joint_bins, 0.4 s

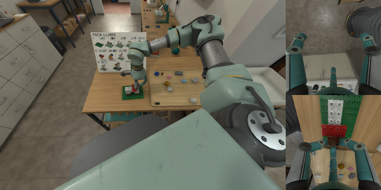R joints 98 39 -114 108 -114 85 -89, 468 -198 937, -2 -2 -100, 66 -75 0, 21, tips 0 -24 146, 20 13 146, -7 4 140. L joints 17 110 1 121 -103 117 -100, 291 449 1166, 0 0 -100, 0 -100 0, 142, tips 0 82 147, 71 -41 147, -71 -41 147. Torso joints 414. Base. Head -27 56. Camera 88 -31 1437, 50 -25 -83, -45 -89 0

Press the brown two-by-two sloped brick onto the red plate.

127 128 128 128 127 127 129 13 128 128 128 128 128 128 128 128 128 128 128 128 128 128 128 128 255 128 128 128 128 128 128 128 128 128 128 128 128 128 128 128
